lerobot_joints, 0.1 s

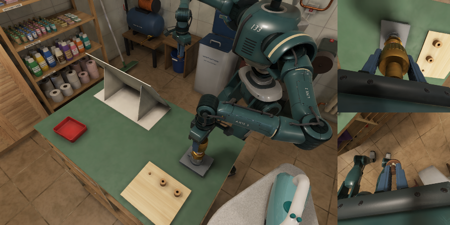R joints 102 50 -99 123 -84 87 52, 372 -176 200, 0 -1 -100, 35 -94 1, 11. L joints 61 71 -60 105 82 -95 160, 423 382 150, -1 1 -100, 78 63 0, 55. Torso joints 431. Base. Camera 628 775 805, -13 -65 -75, -98 19 1
{"right_j1.pos": 101.7, "right_j2.pos": 50.0, "right_j3.pos": -98.7, "right_j4.pos": 122.9, "right_j5.pos": -83.7, "right_j6.pos": 86.5, "right_j7.pos": 51.8, "right_grip.pos": 10, "left_j1.pos": 60.6, "left_j2.pos": 71.1, "left_j3.pos": -59.6, "left_j4.pos": 104.6, "left_j5.pos": 81.5, "left_j6.pos": -95.2, "left_j7.pos": 159.5, "left_grip.pos": 50, "t1.pos": 430.6, "forward.pos": 0.0, "left.pos": 0.0, "turn_left.pos": 0.0}

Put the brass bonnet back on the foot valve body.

{"right_j1.pos": 101.5, "right_j2.pos": 50.1, "right_j3.pos": -98.8, "right_j4.pos": 123.0, "right_j5.pos": -84.0, "right_j6.pos": 86.3, "right_j7.pos": 51.8, "right_grip.pos": 8, "left_j1.pos": 59.6, "left_j2.pos": 71.2, "left_j3.pos": -62.6, "left_j4.pos": 104.5, "left_j5.pos": 80.4, "left_j6.pos": -91.4, "left_j7.pos": 163.7, "left_grip.pos": 41, "t1.pos": 432.5, "forward.pos": 0.0, "left.pos": 0.0, "turn_left.pos": 0.0}
